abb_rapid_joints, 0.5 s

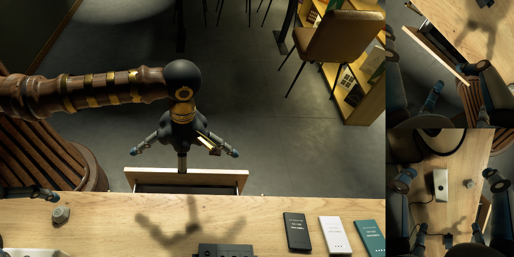R joints 25 87 -84 97 87 -97 -18, 678 -17 1059, 0 0 -100, 0 100 0, 195, tips 0 -110 179, 109 0 179, 0 109 179, -109 0 179. L joints -24 85 87 79 -85 -92 80, 783 414 1010, 0 0 -100, 71 -71 0, 49, tips 0 35 179, 146 0 158, 0 -34 179, -144 0 160. Torso joints 343. Camera 1062 171 1606, -44 44 -78, 69 72 1
T_ROB_R: MoveAbsJ [25.1,86.7,-83.7,97.0,87.2,-96.6,-18.3], vmax, fine, tool0;
T_ROB_R: g_MoveTo 195.4;
T_ROB_R: Set_thumb [0.0,-109.6,178.9];
T_ROB_R: Set_index [109.4,0.0,179.0];
T_ROB_R: Set_middle [0.0,109.4,179.0];
T_ROB_R: Set_ring [-109.4,0.0,179.0];
T_ROB_L: MoveAbsJ [-23.8,85.4,87.2,79.1,-84.6,-91.6,79.9], vmax, fine, tool0;
T_ROB_L: g_MoveTo 49.2;
T_ROB_L: Set_thumb [0.0,34.5,179.1];
T_ROB_L: Set_index [145.9,0.0,157.5];
T_ROB_L: Set_middle [0.2,-34.3,178.6];
T_ROB_L: Set_ring [-143.7,0.0,159.7];
Set_torso [343.4];

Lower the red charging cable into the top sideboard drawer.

Stop;
